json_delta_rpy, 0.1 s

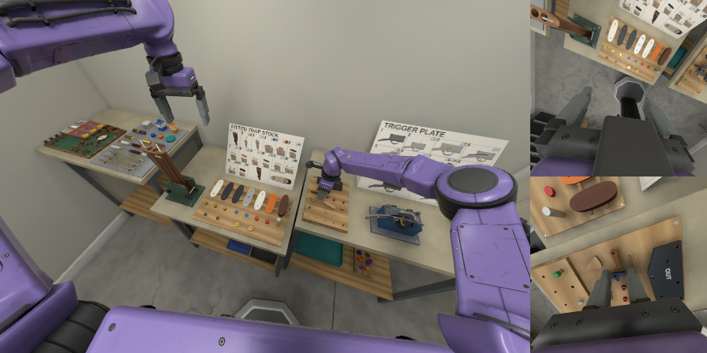R 590 -197 886, 0 0 -100, 93 -36 0, 29. L 545 263 1257, 0 0 -100, 0 -100 0, 94. Base. Camera 127 7 1530, 64 6 -77, 9 -100 0

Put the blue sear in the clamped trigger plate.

{"right": {"position": {"x": -0.1, "y": -0.2, "z": -0.4}}}
